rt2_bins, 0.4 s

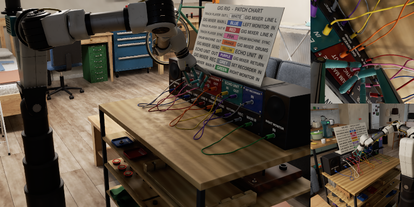R 723 -136 108, 49 -1 -87, -40 89 -24, 27, tips 0 -10 173, -38 -22 122, -5 5 172. Base. Camera -212 -1421 569, 45 84 -31, 88 -48 -2

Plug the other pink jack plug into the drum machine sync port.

0 132 128 131 130 76 125 218 128 129 128 128 128 128 127 128 129 128 128 128
